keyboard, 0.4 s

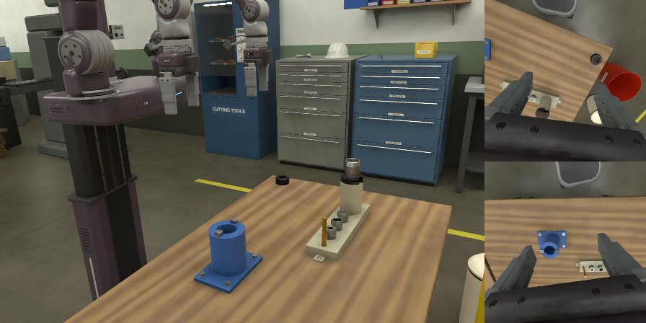R -152 164 920, 0 100 0, 39 0 92, 94. L 39 173 1175, 0 100 0, 39 0 92, 94. Base. Camera 538, -2 32 95, 100 5 0

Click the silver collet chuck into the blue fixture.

R> d1 s2 L> d1 s2 B 84 -54 0.0
